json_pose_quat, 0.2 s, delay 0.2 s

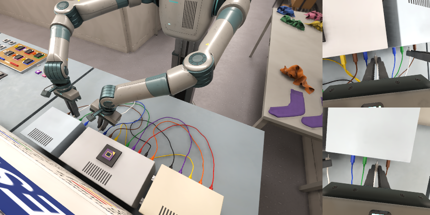R 732 -330 83, 17 0 -98, 0 -100 -1, 12. L 729 -149 83, 17 -38 -91, 1 -92 39, 12. Base. Camera 932 290 729, -55 -28 -78, -46 89 1
{"right": {"position": [0.732, -0.330, 0.083], "rotation": [0.002, -0.996, 0.002, -0.088], "gripper": 0.012}, "left": {"position": [0.729, -0.149, 0.083], "rotation": [0.197, 0.977, 0.020, 0.083], "gripper": 0.012}, "base": [0.000, 0.000, 0.000]}

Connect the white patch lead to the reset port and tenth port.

{"right": {"position": [0.732, -0.330, 0.082], "rotation": [0.000, -0.996, 0.001, -0.089], "gripper": 0.000}, "left": {"position": [0.731, -0.148, 0.083], "rotation": [0.196, 0.977, 0.021, 0.084], "gripper": 0.000}}
